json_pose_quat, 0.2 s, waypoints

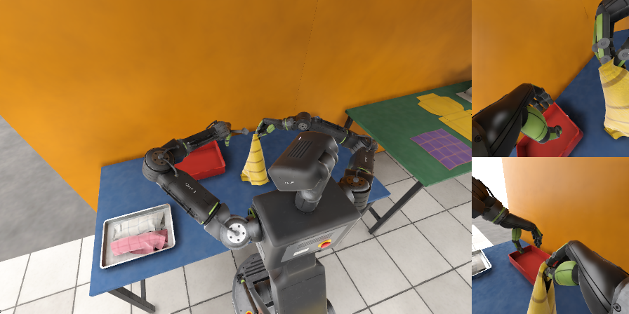R 498 -52 1156, -2 65 -76, 88 37 30, 0, tips 16 48 123, 23 56 127, 2 49 126, -12 47 122, -28 49 109. L 552 91 1132, 16 -6 -98, -93 33 -17, 47, tips 15 -16 125, 21 -78 125, 4 -78 126, -13 -78 122, -27 -80 109. Base. Camera -243 296 1909, 64 -20 -74, -31 -95 -2
{"right": {"position": [0.498, -0.052, 1.156], "rotation": [0.185, -0.477, -0.807, -0.296], "gripper": 0.000, "thumb": [0.016, 0.048, 0.123], "index": [0.023, 0.056, 0.127], "middle": [0.002, 0.049, 0.126], "ring": [-0.012, 0.047, 0.122], "little": [-0.028, 0.049, 0.109]}, "left": {"position": [0.552, 0.091, 1.132], "rotation": [0.049, -0.573, 0.815, -0.073], "gripper": 0.047, "thumb": [0.015, -0.016, 0.125], "index": [0.021, -0.078, 0.125], "middle": [0.004, -0.078, 0.126], "ring": [-0.013, -0.078, 0.122], "little": [-0.027, -0.080, 0.109]}, "base": [0.000, 0.000, 0.000]}

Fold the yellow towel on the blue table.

{"right": {"position": [0.497, -0.055, 1.164], "rotation": [0.174, -0.460, -0.818, -0.299], "thumb": [0.020, 0.078, 0.106], "index": [0.019, 0.032, 0.116], "middle": [0.005, 0.037, 0.119], "ring": [-0.012, 0.048, 0.122], "little": [-0.028, 0.050, 0.109]}, "left": {"position": [0.553, 0.099, 1.135], "rotation": [0.038, -0.572, 0.816, -0.076], "thumb": [0.015, -0.015, 0.125], "index": [0.021, -0.079, 0.125], "middle": [0.004, -0.078, 0.125], "little": [-0.027, -0.080, 0.110]}}
